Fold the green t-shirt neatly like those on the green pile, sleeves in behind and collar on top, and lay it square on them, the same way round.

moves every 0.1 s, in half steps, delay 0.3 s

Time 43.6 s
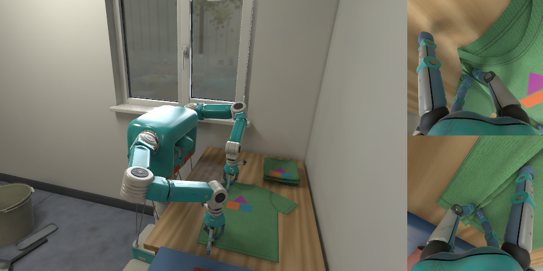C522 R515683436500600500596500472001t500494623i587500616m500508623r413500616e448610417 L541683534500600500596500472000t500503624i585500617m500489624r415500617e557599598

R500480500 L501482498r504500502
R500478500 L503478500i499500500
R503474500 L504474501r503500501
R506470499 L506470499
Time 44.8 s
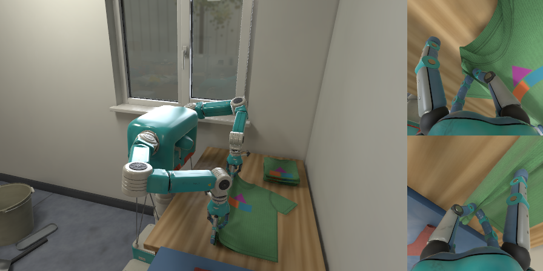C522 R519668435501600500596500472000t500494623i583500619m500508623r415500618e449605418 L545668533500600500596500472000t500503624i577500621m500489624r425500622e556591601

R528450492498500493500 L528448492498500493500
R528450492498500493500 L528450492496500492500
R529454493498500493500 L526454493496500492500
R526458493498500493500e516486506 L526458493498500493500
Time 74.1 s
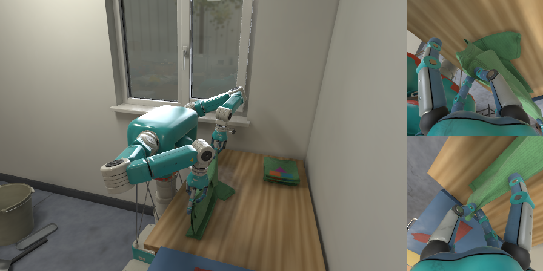C522 R496644443489599503596511473001t500494624i575500622m500509624r425500622e434602417 L521639544489599503596511473000t500506624i576500622m500493624r424500622e553577609

R503508500502500504500 L501514498500500503500
R504512498502500504500 L503516500502500504500
R504514498502500504500 L506520499502500504500
R507514498501500506500 L510522498501500506500
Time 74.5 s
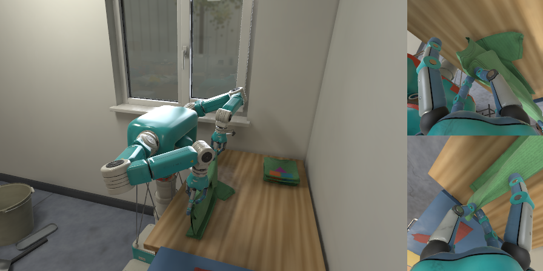C522 R496645443487599504595513473001t500494624i575500622m500509624r425500622e435604417 L521642544487599503595513473000t500506624i576500622m500493624r424500622e554579609

R511516496 L515524497502500507500
R518520494502500504500 L519526495502500507500
R522524495502500504500 L524526493502500507500
R526524493501500506500e533512501 L529528493502500507500
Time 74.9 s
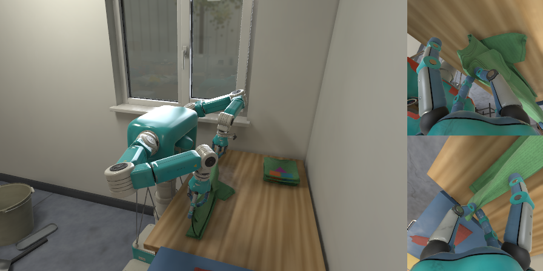C522 R497648442484599504595517473001t500494624i575500622m500509624r425500622e438606417 L522647543484599504595516473000t500506624i576500622m500493624r424500622e555582609

R528526492501500506500e536506504 L530530491504500508500
R529526493502500507500e536510504 L530532491502500510500
R526526493502500510500e537512505 L529530493502500510500
R526526493504500511500e539508506 L528528495504500511500
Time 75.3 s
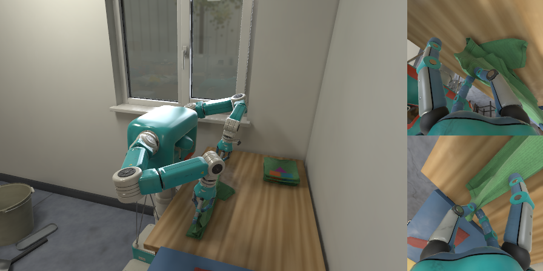C522 R502654441480598505594520473001t500494624i575500622m500509624r425500622e444610417 L528653542478597506594522474000t500506624i576500622m500493624r424500622e557589608

R526526493504500514500e545504509 L526528493503500513500e503528487
R526526493504500517500e549504512 L528528492503500513500e500530487
R526526493504500517500e548504514 L529526493503500513500
R526526493504500514500e550504515 L526528493504500511500
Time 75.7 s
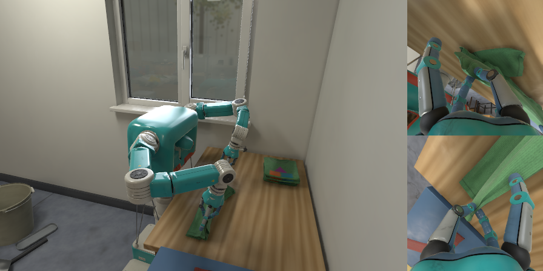C522 R508660439473596508592528474001t500494624i575500622m500508624r425500622e452612418 L535660540470595509592531474000t500506624i576500622m500493624r424500622e559596606

R525524492502500510500m500466472e543502514 L526526493502500507500
R525524492e535496514 L524522493
R524524493 L524522493500500500500
R524524493 L524524493
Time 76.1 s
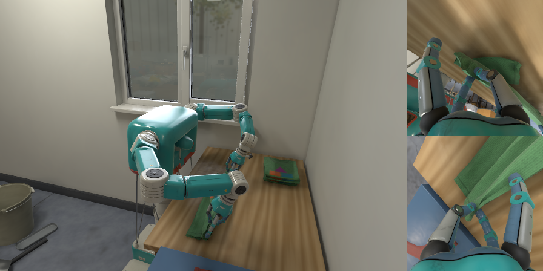C522 R514667438461592511588540475001t500494624i575500622m500508624r425500622e463613421 L541667538461591511588540475000t500506624i576500622m500492624r424500622e559603604

R524524493 L524526493
R524520493 L522522495
R519518495 L519518495
R517514496 L517514496
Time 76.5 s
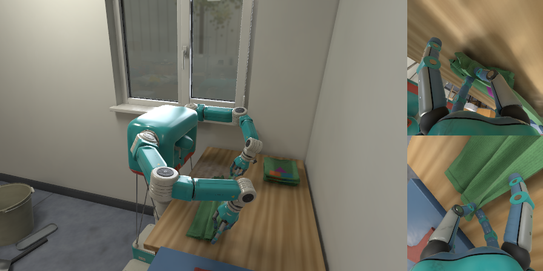C522 R520673436460591512587542475001t500494624i575500622m500508624r425500622e470614424 L546673536460591511587542475000t500506624i576500622m500492624r424500622e558608601

R515510494 L514510496
R514508496 L513506497
R511506499 L510504498
R510504498 L510502498
